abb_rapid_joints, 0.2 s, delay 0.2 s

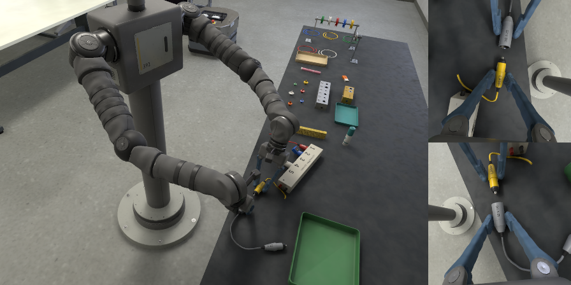R joints 59 19 -47 49 -136 101 73, 671 -134 19, -3 48 -88, 100 4 -1, 27. L joints 68 8 -71 49 -126 87 -77, 665 -14 24, 2 -35 -94, -100 -5 0, 22. Camera 954 -698 872, -45 59 -67, 77 64 5
T_ROB_R: MoveAbsJ [58.7,18.5,-46.8,48.9,-136.0,101.3,73.2], vmax, fine, tool0;
T_ROB_R: g_MoveTo 26.7;
T_ROB_L: MoveAbsJ [68.1,7.5,-71.5,49.1,-125.8,87.3,-76.6], vmax, fine, tool0;
T_ROB_L: g_MoveTo 22.2;

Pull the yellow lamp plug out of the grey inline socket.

T_ROB_R: MoveAbsJ [59.3,18.1,-45.8,47.2,-136.4,100.0,75.6], vmax, fine, tool0;
T_ROB_R: g_MoveTo 1.0;
T_ROB_L: MoveAbsJ [67.5,10.8,-71.2,56.9,-128.0,87.5,-67.7], vmax, fine, tool0;
T_ROB_L: g_MoveTo 0.1;
